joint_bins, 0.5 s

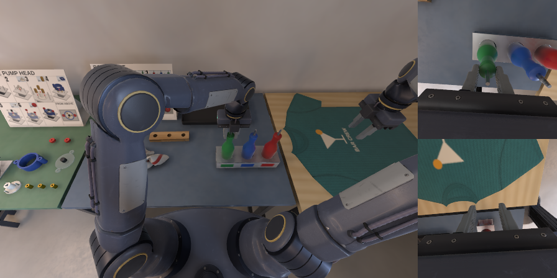R joints 33 17 -2 74 -16 77 -123, 402 -530 272, 0 0 -100, -100 0 0, 42. L joints -45 45 -6 83 -12 66 48, 423 -87 215, 0 0 -100, 1 -100 0, 30. Torso joints 570. Base. Head 0 55. Camera 45 -2 733, 57 0 -82, 0 -100 0

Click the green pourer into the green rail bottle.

128 128 128 128 128 128 128 96 128 129 128 128 128 127 128 121 128 128 128 128 128 128
